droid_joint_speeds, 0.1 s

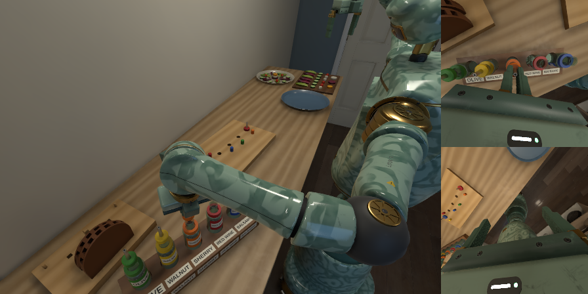R joints 164 57 -115 107 -105 148 -155, 310 -302 461, 0 0 -100, -56 -83 0, 110. L joints 102 92 -91 84 -110 99 -73, 400 593 199, 26 -16 -95, -55 -83 -1, 9. Torso joints 385. Base. Camera 131 814 653, 47 -64 -61, -82 -58 -2

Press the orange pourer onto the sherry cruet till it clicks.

[0.00, 0.00, 0.00, 0.00, 0.00, 0.00, 0.00, 0.00, -0.03, 0.00, -0.03, 0.00, 0.04, -0.07, 0.02, 1.00, 0.000, 0.000, 0.000, 0.00]
